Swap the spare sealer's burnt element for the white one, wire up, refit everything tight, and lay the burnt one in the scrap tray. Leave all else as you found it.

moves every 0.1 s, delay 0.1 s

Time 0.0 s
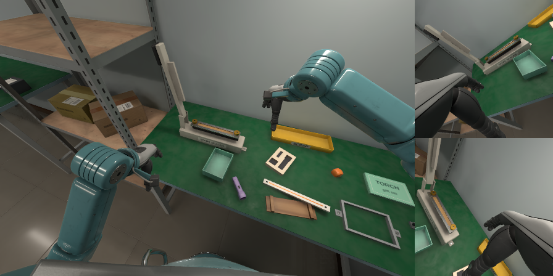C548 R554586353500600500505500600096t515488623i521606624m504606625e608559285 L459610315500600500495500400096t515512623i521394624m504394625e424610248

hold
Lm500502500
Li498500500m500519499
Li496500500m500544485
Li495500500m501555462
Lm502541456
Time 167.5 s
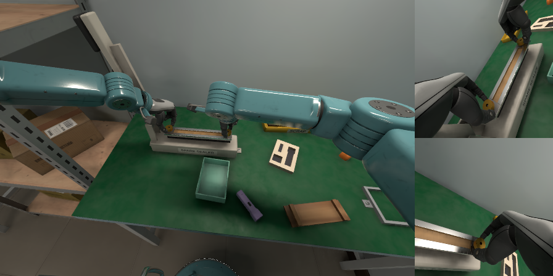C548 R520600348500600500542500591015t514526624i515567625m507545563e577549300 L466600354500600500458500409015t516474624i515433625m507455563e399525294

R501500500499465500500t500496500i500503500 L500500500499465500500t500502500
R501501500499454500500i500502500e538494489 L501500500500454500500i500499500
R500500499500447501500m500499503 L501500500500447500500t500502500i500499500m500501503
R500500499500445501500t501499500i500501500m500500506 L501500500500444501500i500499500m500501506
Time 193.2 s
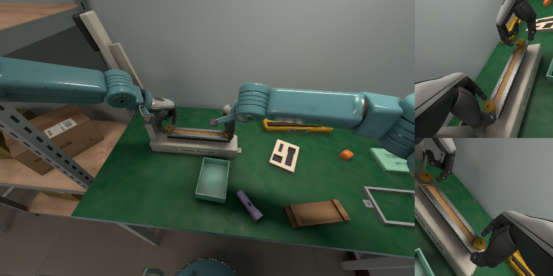C548 R520600348499600500491500600027t515518624i515576626m506544574e591544296 L466599354500600499450499413021t515478624i515429625m507456574e399523294

L501500500500477501500
L500500500500466501500
L500500500500455500500e522499513
L501500500501448500500
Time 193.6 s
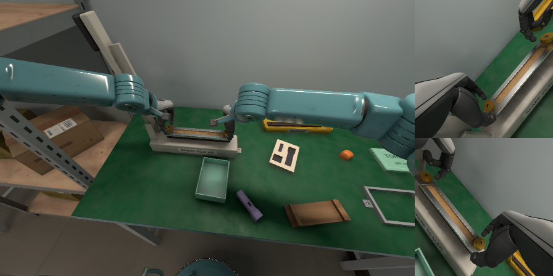C548 R520600348499600500491500600027t515518624i515576626m506544574e591544296 L466599354500600499502499400020t515478624i515429625m507456574e404524297

L501500501501446500500e539500519
L500500501500445500500
L500500500500445500500e545504516
L500500499500445500500
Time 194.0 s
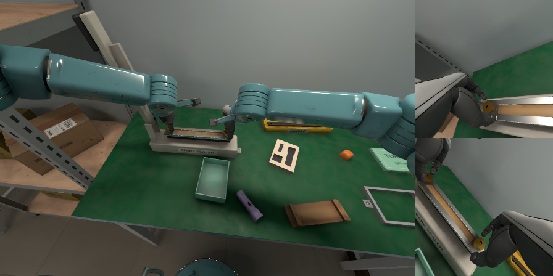C548 R520600348499600500491500600027t515518624i515576626m506544574e591544296 L466599354501600500573499432020t515478624i515429625m507456575e421525304

L500500499500445501500
L500500500499445500500
L501500500500445500500e540517505
L501501499500454500500
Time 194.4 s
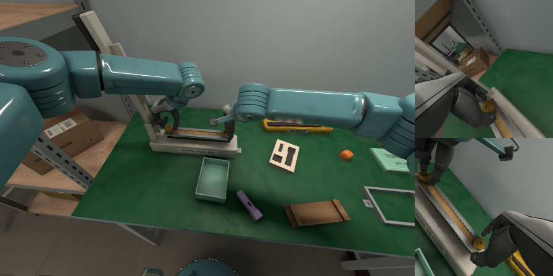C548 R520600348499600500491500600027t515518624i515576626m506544574e591544296 L466599354501600500600499496020t515478624i515428625m507456575e438532308

L500500499500475501500
hold
hold
hold
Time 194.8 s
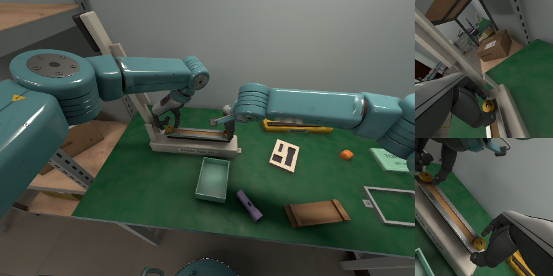C548 R520600348499600500491500600027t515518624i515576626m506544574e591544296 L466599354500600500598500518020t515478624i515429625m507456575e443534308

L500501500t500496500i500504500
L500501500500501500500i500505500
L500501500500503500500t500496500i500505500
L500500500500506500500t500496500i500505500
L499500500500511500500t500496500i500505500
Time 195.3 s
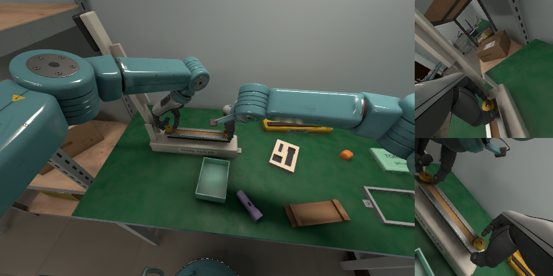C548 R520600348499600500491500600027t515518624i515576626m506544574e591544296 L466600354500600500599500515014t515474624i515433626m507456575e442534308

L500500500500517500500t500496500i501500500
L500500500500526500500t500495499i501508498m500500499
L500500500500533500500t501482494i503521493m500500497e477486497
L499500500500536500500t502472489i505531487
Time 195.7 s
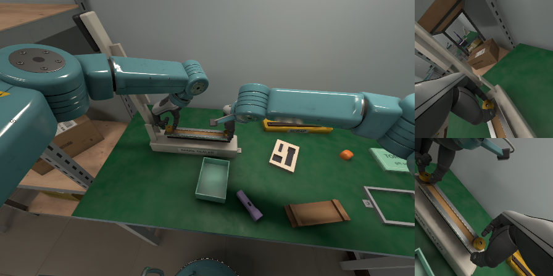C548 R520600348499600500491500600027t515518624i515576626m506544574e591544296 L466600354500600500598500478010t517471624i515435625m507456573e435530308

L500500500500537500500t500474490i505527489m500500497
L500499500500537500500t497480493i504522492m500500497
L500499500500537500500t495477491i504525490m500500497e471489492
L499500499499537500500t495474490i505527488m500500497
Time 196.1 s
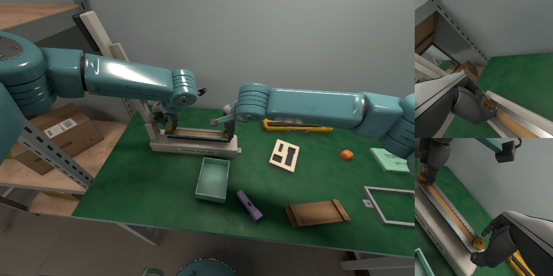C548 R520600348499600500491500600027t515518624i515576626m506544574e591544296 L466600354500600500577500436008t521469624i515437625m507456570e424526305

L498500498499536500500t495472488i506530486m500500497
L497500498500536500500t494472488i506531485m500500497e469494488
L496500497500536500500m500500497
L495499497499537500500t492475489m500500497
